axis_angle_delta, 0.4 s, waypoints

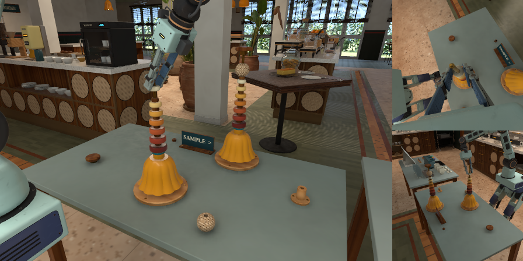R 482 -35 383, 7 54 -84, 99 -14 0, 32. Base. Camera -106 -493 524, 81 44 -38, 48 -88 0

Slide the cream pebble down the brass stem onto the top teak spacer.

position: 0.0 0.0 -2.4; rotation: -0.96 -0.23 -0.16 0.3; gripper: 2.3
base: 0.0 0.0 0.1
